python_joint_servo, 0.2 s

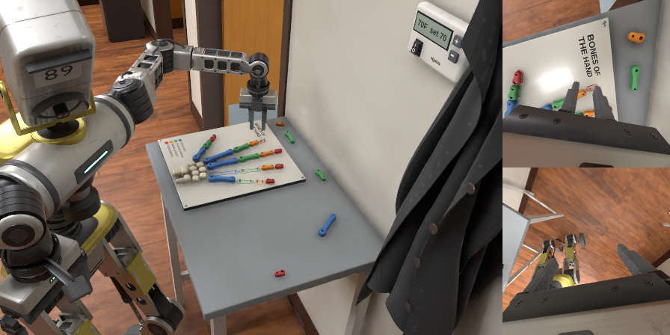R joints 6 112 27 128 -52 100 -134, 265 -305 296, 0 0 -100, 0 -100 0, 110. L joints 104 112 -107 93 -94 85 88, 232 608 62, 2 -2 -100, 96 27 1, 27. Torso joints 417. Base. Camera 668 -577 910, -28 73 -63, 93 37 1
right.servo_j([0.100, 1.956, 0.472, 2.229, -0.909, 1.744, -2.347])
right.gripper.move(0.110)
left.servo_j([1.818, 1.951, -1.876, 1.622, -1.640, 1.492, 1.532])
left.gripper.move(0.027)
torso.move(0.417)
base.move(0.000, 0.000, 0.000)

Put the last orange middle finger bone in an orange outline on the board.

right.servo_j([0.100, 1.955, 0.472, 2.230, -0.908, 1.744, -2.347])
left.servo_j([1.824, 1.912, -1.886, 1.514, -1.629, 1.474, 1.882])
